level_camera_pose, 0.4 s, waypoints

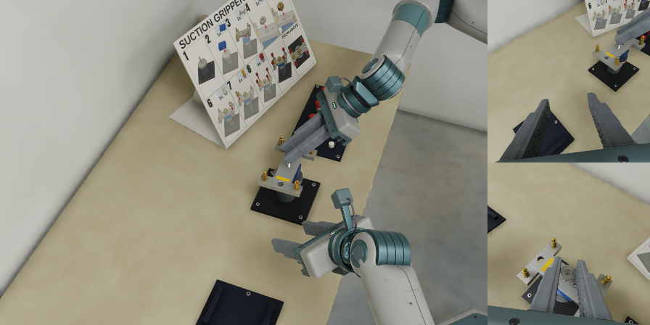R 106 1045 966, -68 72 -11, -16 0 99, 23. L 97 970 688, -41 68 61, 83 0 56, 58. Base. Camera 2062, 0 75 67, 100 -1 0
R527761492432572489484500599023 L524743422459568561583500556058 B500500500

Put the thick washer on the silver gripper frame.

R526763492432573490485500599000 L524742422459568561583500556058
